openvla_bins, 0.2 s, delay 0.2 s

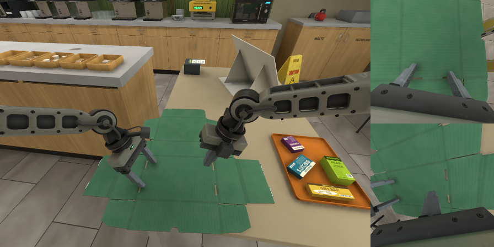R 67 113 472, -31 73 61, 95 24 20, 0. L -122 152 504, 43 76 49, -26 62 -74, 78. Base. Head 0 40. Camera 1240, 0 -77 -64

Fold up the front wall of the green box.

126 133 131 128 129 129 5 124 139 105 138 107 137 162 128 128 128 128 128
